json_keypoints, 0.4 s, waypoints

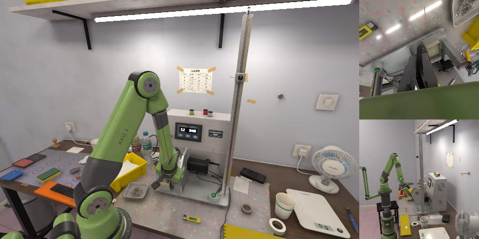R 294 135 126, 22 38 -90, -61 77 17, 16. Camera 45 -399 666, 45 82 -36, 88 -48 0
{"arm": {"points": [267.3, 89.5, 234.5, 304.6, 120.7, 123.3, 282.5, 148.5, 129.5]}}

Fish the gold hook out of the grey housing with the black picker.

{"arm": {"points": [269.2, 88.8, 238.3, 298.6, 122.8, 126.6, 286.5, 138.3, 129.9]}}
